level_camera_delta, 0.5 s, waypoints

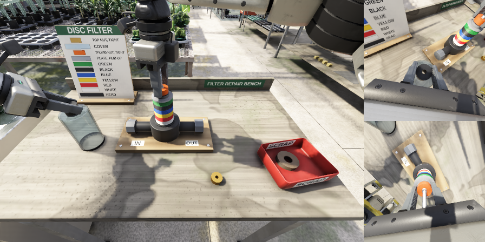R -54 208 345, 0 100 0, 29 0 96, 35. L -289 246 319, 50 71 50, 71 0 -70, 35. Base. Head 0 43. Camera 392, 0 69 73, 100 0 0

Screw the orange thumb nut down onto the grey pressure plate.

R501500500499627500490 L500502500499500500490 B500500500
